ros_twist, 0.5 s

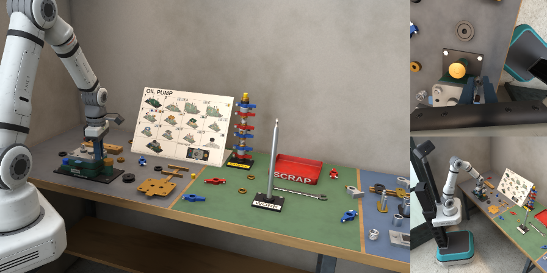R 414 214 907, 0 1 -100, -72 -69 -1, 16. Base. Camera -112 -967 1459, 62 70 -35, 76 -65 3

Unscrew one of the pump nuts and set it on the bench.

twist: {linear: {x: 0.019, y: -0.089, z: -0.056}, angular: {x: 0.00, y: 0.00, z: -1.86}}
gripper: {position: 0.000}
cmd_vel: {linear: {x: 0.000, y: 0.000}, angular: {z: 0.000}}
